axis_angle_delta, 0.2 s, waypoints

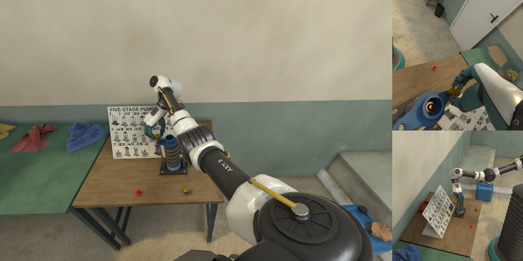R 591 -298 244, 0 1 -100, 12 99 1, 19, tips 16 29 124, 24 63 126, 6 63 125, -10 43 56, -22 42 51. Base. Head -42 41. Camera 56 -61 756, 57 -50 -65, -67 -75 0

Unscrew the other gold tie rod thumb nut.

position: 0.0 0.1 -0.1; rotation: -0.11 -0.07 0.99 3.7; gripper: 0.5; thumb: 0.1 1.7 -0.5; index: -0.1 -0.9 -0.2; middle: 0.0 -0.6 -0.2; ring: 0.0 0.0 0.0; little: 0.1 0.0 0.0
base: 0.0 0.0 0.0
